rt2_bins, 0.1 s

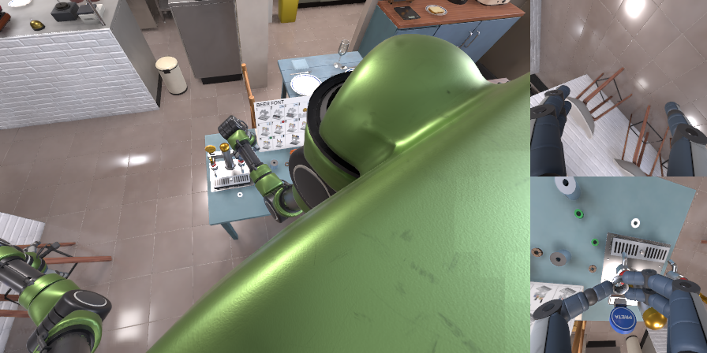R 495 -371 1003, 6 11 -99, 37 92 12, 11, tips 0 -14 129, 12 13 130, -12 14 130. L 689 442 1045, 45 16 -88, -89 4 -45, 126, tips 0 75 145, 12 -74 147, -12 -74 147. Base. Head -48 63. Camera 78 -46 1816, 30 -34 -89, -74 -67 0

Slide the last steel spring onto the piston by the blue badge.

0 135 129 128 128 128 149 255 128 128 128 128 128 128 128 128 128 128 128 128 128 128 128 0 128 128 128 128 128 128 128 128 128 128 128 128 128 128
